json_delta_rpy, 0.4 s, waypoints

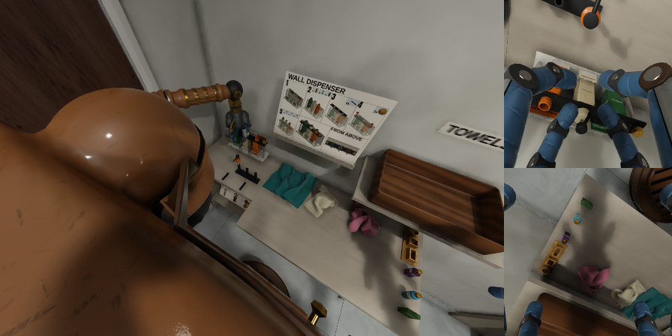R 487 -454 468, 0 0 -100, 0 100 0, 195, tips 0 -110 179, 109 0 179, 0 109 179, -109 0 179. L 551 625 272, 6 2 -100, -98 19 -5, 43, tips 0 31 179, 32 0 179, 0 -31 179, -31 0 179. Base. Head 45 53. Camera 87 53 946, 42 42 -80, 71 -70 0

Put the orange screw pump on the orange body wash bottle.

{"right": {"position": {"x": -0.1, "y": 0.2, "z": 0.0}, "rotation": {"roll": 0.0, "pitch": -0.1, "yaw": 0.0}}, "left": {"position": {"x": -19.4, "y": -10.7, "z": -3.7}, "rotation": {"roll": -1.3, "pitch": 1.4, "yaw": 25.3}, "thumb": {"thumb_x": 0.0, "thumb_y": -0.4, "thumb_z": -0.1}, "index": {"index_x": -0.4, "index_y": -0.1, "index_z": 0.0}, "middle": {"middle_x": -0.2, "middle_y": -0.2, "middle_z": 0.3}, "ring": {"ring_x": 0.0, "ring_y": 0.1, "ring_z": 0.7}}, "base": {"forward": -0.1, "left": 0.0, "turn_left": 0.0}}
